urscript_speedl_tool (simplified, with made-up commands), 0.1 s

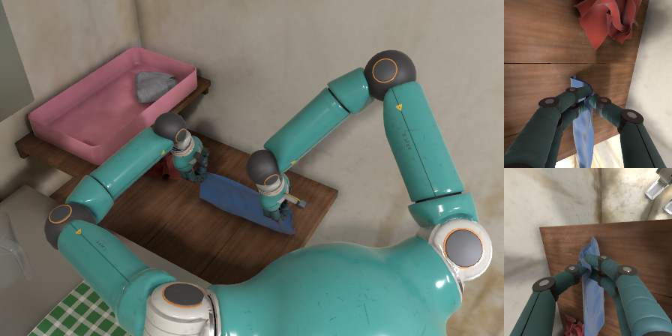R 87 910 831, 23 91 35, -47 42 -77, 0, tips 0 -9 145, 12 4 146, -12 4 147. L -119 910 955, 21 91 37, 47 -42 77, 0, tips 0 9 145, 12 -4 147, -12 -3 147. Base. Camera 1848, 1 68 73, 100 -2 0

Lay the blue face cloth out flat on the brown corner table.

right: speedl(in_tool([0.000, 0.192, 0.042, 0.16, -0.02, -0.07]), a=5)
right: rq_move(254)
right: set_thumb([0.000, 0.000, 0.000])
right: set_index([0.000, 0.000, 0.000])
right: set_middle([0.000, 0.000, 0.000])
left: speedl(in_tool([0.005, -0.189, 0.052, -0.15, -0.03, -0.03]), a=5)
left: rq_move(255)
left: set_thumb([0.000, 0.000, 0.000])
left: set_index([0.000, 0.000, 0.000])
left: set_middle([0.000, 0.000, 0.000])
set_base([0.000, 0.000, 0.00])
